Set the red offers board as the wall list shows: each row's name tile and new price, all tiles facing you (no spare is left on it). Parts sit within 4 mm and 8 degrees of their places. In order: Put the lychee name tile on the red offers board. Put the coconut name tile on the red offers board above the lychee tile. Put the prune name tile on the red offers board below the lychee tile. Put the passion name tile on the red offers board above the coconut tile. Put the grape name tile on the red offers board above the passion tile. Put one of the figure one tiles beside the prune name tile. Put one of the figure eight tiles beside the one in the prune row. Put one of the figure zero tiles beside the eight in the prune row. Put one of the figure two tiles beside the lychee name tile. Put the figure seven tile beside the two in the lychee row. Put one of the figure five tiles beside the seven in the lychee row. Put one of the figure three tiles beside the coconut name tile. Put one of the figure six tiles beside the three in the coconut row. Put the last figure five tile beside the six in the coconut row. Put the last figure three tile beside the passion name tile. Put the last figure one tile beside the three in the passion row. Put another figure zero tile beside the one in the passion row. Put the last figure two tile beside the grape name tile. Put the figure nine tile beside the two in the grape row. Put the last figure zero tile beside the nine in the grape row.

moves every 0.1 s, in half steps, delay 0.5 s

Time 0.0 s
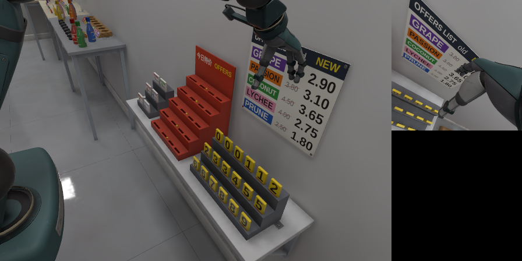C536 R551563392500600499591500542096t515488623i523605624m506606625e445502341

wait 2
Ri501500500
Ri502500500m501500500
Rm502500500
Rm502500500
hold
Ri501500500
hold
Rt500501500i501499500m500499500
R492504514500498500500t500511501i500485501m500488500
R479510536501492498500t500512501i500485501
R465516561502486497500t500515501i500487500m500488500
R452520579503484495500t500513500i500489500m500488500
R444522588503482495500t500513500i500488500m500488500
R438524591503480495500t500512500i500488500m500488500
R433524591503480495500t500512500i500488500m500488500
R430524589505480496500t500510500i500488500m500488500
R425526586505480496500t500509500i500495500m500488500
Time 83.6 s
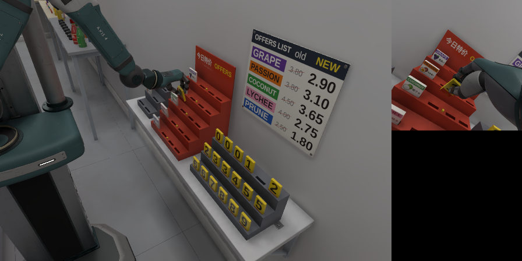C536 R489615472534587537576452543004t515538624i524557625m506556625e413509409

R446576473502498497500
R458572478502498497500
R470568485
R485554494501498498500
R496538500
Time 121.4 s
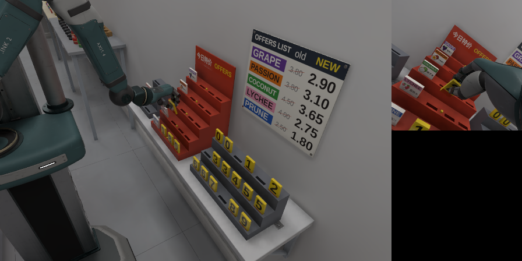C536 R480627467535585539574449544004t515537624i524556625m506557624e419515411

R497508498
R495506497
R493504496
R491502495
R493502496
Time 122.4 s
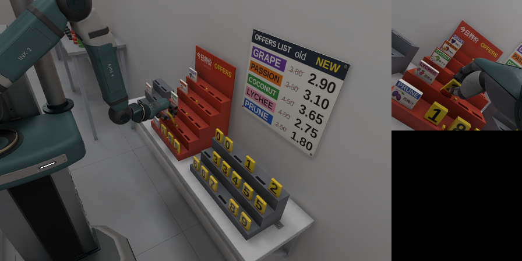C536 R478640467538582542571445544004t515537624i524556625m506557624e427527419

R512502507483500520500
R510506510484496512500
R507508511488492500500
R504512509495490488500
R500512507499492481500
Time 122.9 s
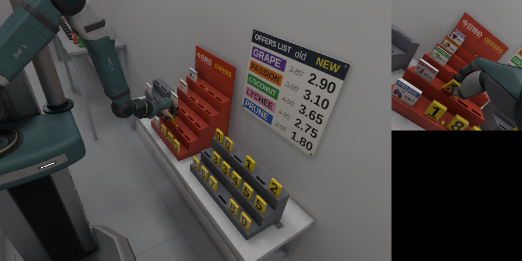C536 R479641467529589536577456547004t515537624i524556625m506557624e424522416

R497508505502494485500
hold
Rt499510496
R502500501
Rt499507498i499496499
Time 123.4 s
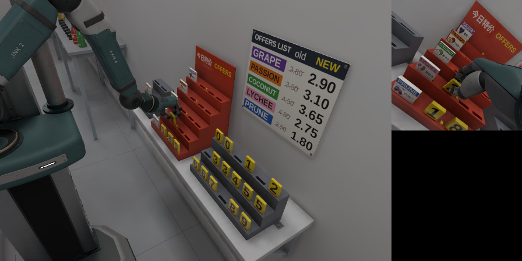C536 R481643469523594526577466554004t516537624i524557625m506556624e423522416

R499500502t500502500i500498500m500499500
R497500501t500499500i500501500m500501500
Rt500497500i500503500m500503500
R498498499t500495500i500505500m500505500
R497486498t500492500i500507499m500507500
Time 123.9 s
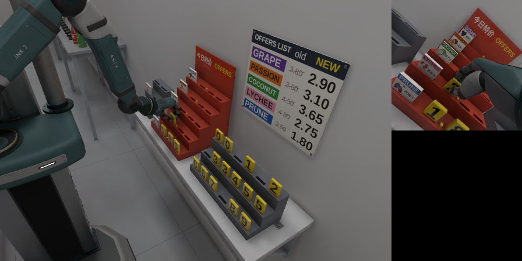C536 R481644470529592528573460555004t516538624i524558625m506556624e425524417

R497472498t500494500i500504499m500505500
R499462497i500502500
R501460494
R500468472499504497500
R496484447499506497500
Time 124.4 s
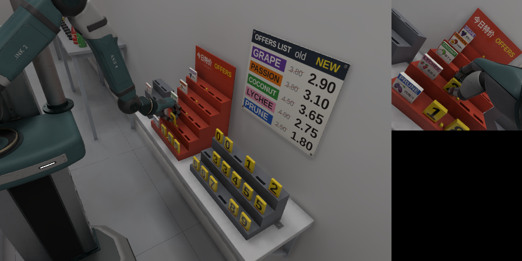C536 R481643470529592528573460555010t516534624i524561626m506559625e424524417

R490506425499510497500t499500500
R488522414498512496500
R494536418498512496500
R503542432498510496500
R508538451498508496500
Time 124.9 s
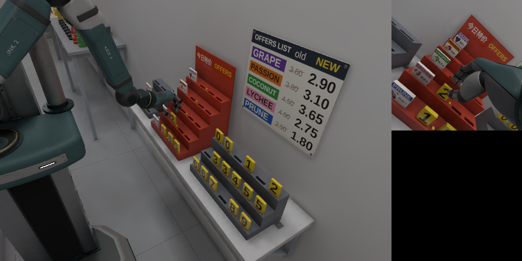C536 R481635467530591528573460555021t516529624i524565625m506564625e420517413

R508528466498506499500
R506514482
R502504492
R501500498
hold
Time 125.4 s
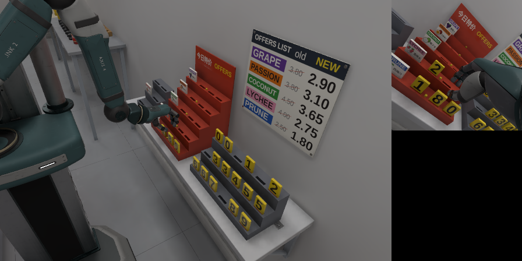C536 R479641448535591523577458548021t515529624i524565625m506564625e426519409

B501500500
B507500500
B518500500
B532500500
B544500500
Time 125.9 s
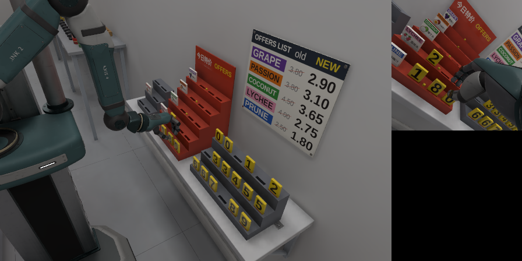C536 R480645443536591522578458546021t515529624i524565625m506564625e429522408

B553500500
B560500500
B564500500
B566500500
B563500500
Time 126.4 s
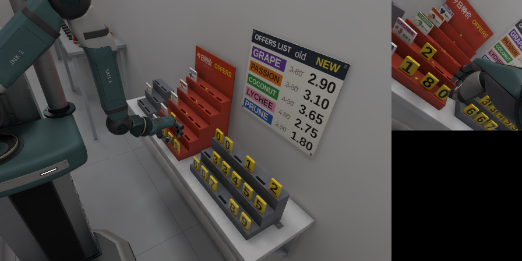C536 R485645436536591521578458546021t515529624i524565625m506564625e433522402

B558500500
B550500500
B541500500
B528500500
B515500500
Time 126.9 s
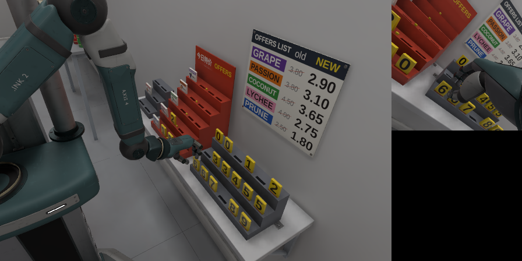C536 R502645408536591522578458546021t515529624i524565625m506564625e449522375

hold
hold
hold
hold
hold
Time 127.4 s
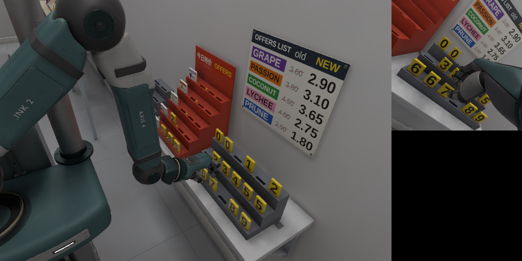C536 R513645389536591522578458546021t515529624i524565625m506564625e461522355

hold
R514506508
R526514515
R525526517
R518534513
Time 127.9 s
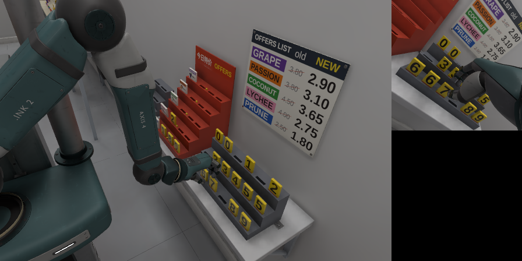C536 R513645389536591522578458546021t515529624i524565625m506564625e462522354

R510538506
R503536502
R498522499
R498508499
hold
